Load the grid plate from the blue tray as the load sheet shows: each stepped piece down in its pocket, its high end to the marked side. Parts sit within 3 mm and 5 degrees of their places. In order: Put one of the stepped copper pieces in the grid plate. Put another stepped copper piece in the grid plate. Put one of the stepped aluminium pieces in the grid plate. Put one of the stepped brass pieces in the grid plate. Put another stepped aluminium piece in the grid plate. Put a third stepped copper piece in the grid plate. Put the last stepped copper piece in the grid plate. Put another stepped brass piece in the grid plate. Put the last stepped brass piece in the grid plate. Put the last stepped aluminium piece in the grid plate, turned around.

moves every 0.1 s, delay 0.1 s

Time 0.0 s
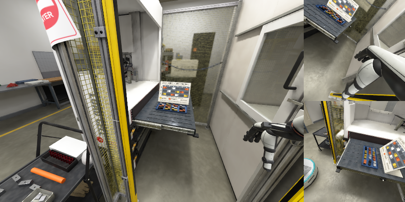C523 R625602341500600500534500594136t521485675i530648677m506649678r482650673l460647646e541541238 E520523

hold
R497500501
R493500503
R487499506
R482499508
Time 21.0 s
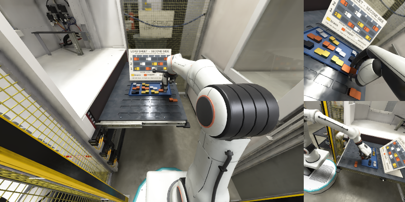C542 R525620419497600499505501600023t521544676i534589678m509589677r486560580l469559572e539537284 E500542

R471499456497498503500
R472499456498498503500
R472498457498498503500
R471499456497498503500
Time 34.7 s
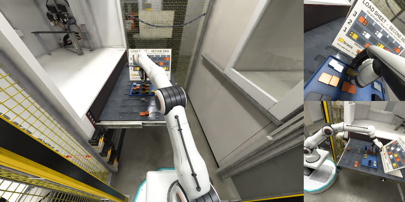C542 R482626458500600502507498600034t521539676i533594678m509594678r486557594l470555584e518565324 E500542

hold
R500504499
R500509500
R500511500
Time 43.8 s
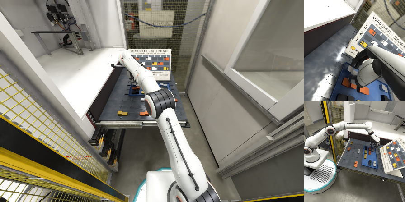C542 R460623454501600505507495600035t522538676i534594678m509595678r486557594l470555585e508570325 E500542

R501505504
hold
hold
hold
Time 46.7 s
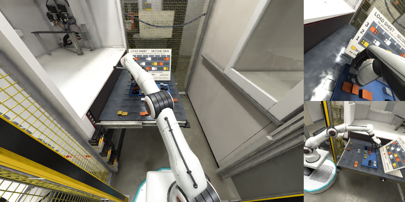C542 R460627457501600507507493600023t522544676i533589678m508589678r486557585l470557577e508573326 E500542

R502480466499499498500t502528491r499501497l500501497
R503486455499499498500
R503494449498498498500
R504498449497498498500t502527491r500502498l500501499
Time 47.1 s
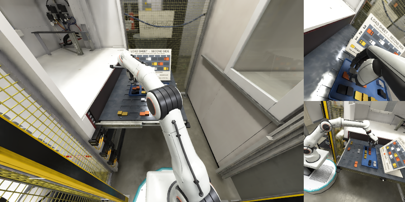C542 R461620442503600506505494600023t522544676i533589678m508589678r486558581l470558573e511559315 E500542

R503499448497498497500
R503499448t501525491i498488496m500487494l500501499
R503499448497499497500r499502499
R504499448497498497500
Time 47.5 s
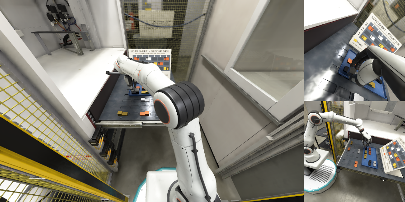C542 R462620420505600504503496600023t521544676i533589678m509589678r486560580l469559572e517546298 E500542

R503500449497498497500
R503502449497499498500t502527491
R503506451497499498500
R503513461497499498500
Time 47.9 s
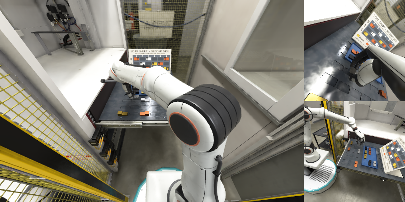C542 R463621398508600502500498600023t521544676i533589677m509589678r485561579l469560572e524539283 E500542

R502520473497499498500
R501520486
R500515494
R501507499
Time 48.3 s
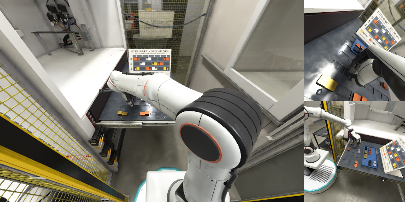C542 R464629388511599500499500600023t521544676i533589677m509589678r485561579l469560572e527537277 E500542

R501502500
hold
hold
R501502499
R500505499
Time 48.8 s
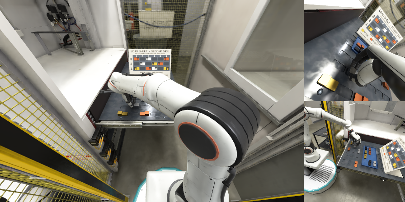C542 R464630388511599500499500600023t521544676i533589677m509589678r485561579l469560572e527537278 E500542

R500506499
R500504500
R499502501
R498501502
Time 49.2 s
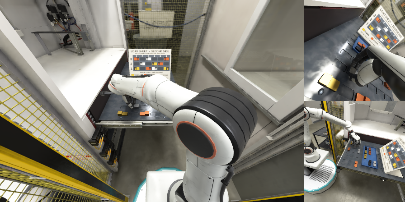C542 R464633388511599500499500600023t521544676i533589677m509589678r485561579l469560572e526537278 E500542

R500501500504500502500
R502501497507500504500
R503501496505500506500
R504502497502500507500
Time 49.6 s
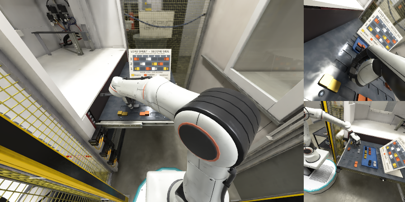C542 R463634388508600504499496600023t521544676i533589677m509589677r485561579l469560572e527537277 E500542

R504501498501500505500
R502499499
hold
hold
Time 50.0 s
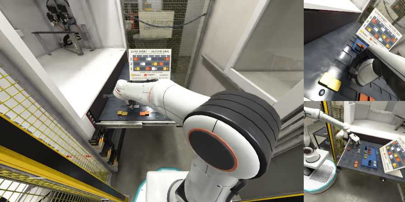C542 R464634387501600507500493600023t521544676i533589677m509589677r485561579l469560572e530536274 E500542

Rt501514496i499494498m499493497
Rt499500500i500499500m500499500
Rt500499500i500501500m500501500
Rt500498500i500501500m500501500
R501499499t500499500i500502500m500502500
R501498499t500498500i500503500m500502500
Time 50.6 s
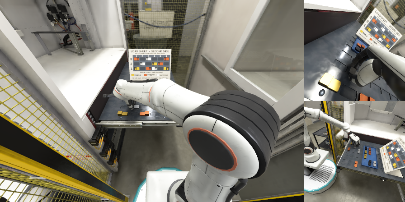C542 R464634387501600506500494600027t521542676i533591678m509591678r485561579l469560572e530536274 E500542

R501495500t500498500
R501491500i500501500
R501483501t501498500m500501500r500498506l501497504
R502476505499499500500m500501500r500498505l500498504
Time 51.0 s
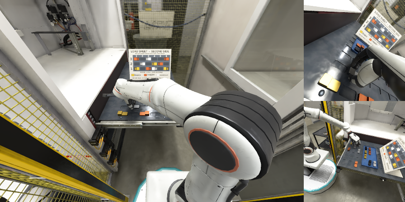C542 R464632388501600507500493600032t520540676i533593678m509593678r485561579l469560572e530536274 E500542

R503474520i500501500r501497509l500497508
R504478536498500501500m500501500r501500506l500499504
R505487548498500501500r500500505
R506494553498499501500r499500503l501500502
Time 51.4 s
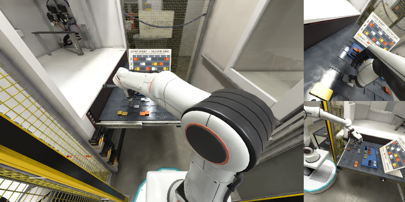C542 R464623396501600505499495600034t521539676i533594678m509594678r486558588l469556580e529537278 E500542

R505498555r499500503
R505499555500500501500r500500503l501500502
R506499555500500501500r500499502l501500502
R506500554500500501500l501500502
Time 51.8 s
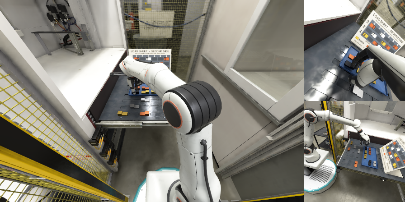C542 R466621419500600501498499600034t521539676i533594678m509594678r486558592l469556582e522543295 E500542

R506502550r500499501l500500502
R504505541501500501500
R503508527l500499501
R502509514
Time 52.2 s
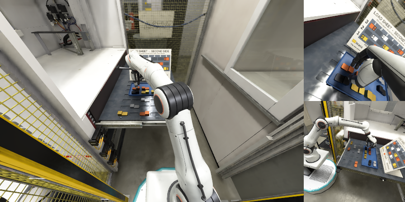C542 R468623440500600499497501600034t521539676i533594678m509594678r486557594l469556584e517555313 E500542

R501505505
R501501500
hold
hold
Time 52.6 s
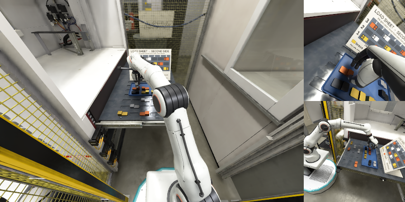C542 R468626444499600500498500600034t521539676i533594678m509594678r486557594l469555584e516558316 E500542

R500503499
R500508499
R501511499
R501510499
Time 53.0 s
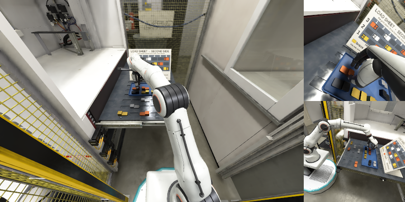C542 R468628444499600500498500600034t521539676i533594678m509594678r486557594l469555584e516558316 E500542

R501507499
R501503499
R501501499
hold
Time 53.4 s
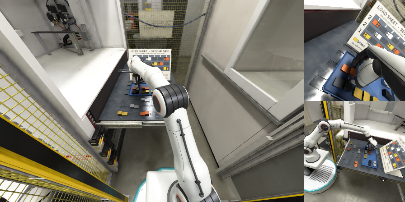C542 R468631444499600500498500600034t521539676i533594678m509594678r486557594l469555584e516558316 E500542

hold
hold
R501499499t500504501i500497501m500495500
hold
Rt500504500i500496500m500495500
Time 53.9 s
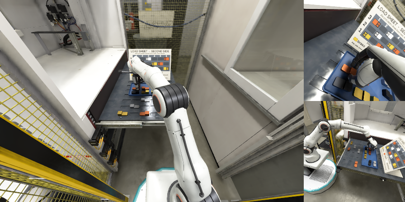C542 R468632444499600500498500600031t521540677i533593678m509592678r486557594l469555584e516558316 E500542

Rt500502499i500498499m500499499
Rt501512497i500494498m500495498r500500498l501501498
Rt502523493i499490497m499490496r500500496l501501496
Rt503530490i498487496m499487495r500500496
Ri498487496r500500496l501501496
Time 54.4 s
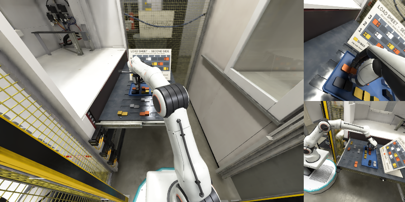C542 R468632444499600500498500600024t522544676i533589677m509589677r486557591l470556582e516558316 E500542

Ri498486496m499486495r500500496l501501497
Rr500501496l501501497
R501494499r500501496l500501497
R501488499r500501496l500501497
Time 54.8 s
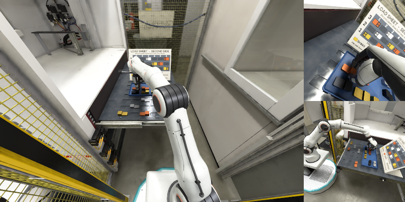C542 R468632444499600500498500600023t522544676i533589678m508589678r486558586l470557578e516558316 E500542

R500479497
R498474493499500502500t502527491m500487494r500501496l500501497
R493475479498500503500
R488479464498500504500
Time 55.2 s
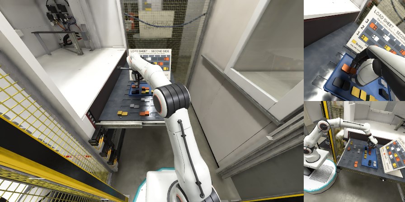C542 R467624442498600499498501600023t522544676i533589678m509589678r486558582l469559574e517557315 E500542

R484487453498500504500t502526492i498487496m500488495r499502498l500501499
R483494449497500504500
R482501449497500504500
R482504451497500504500
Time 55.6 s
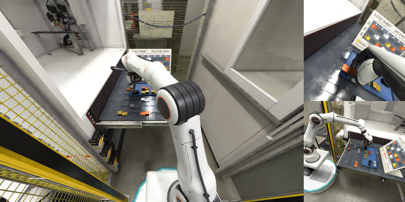C542 R460620422492600497498503600023t522544676i533589678m509589677r486560580l469560572e519547301 E500542

R486512458497500504500t502525492i499488496m499489495r500501499
R490520469497500503500t501524492
R495521483
R499515494
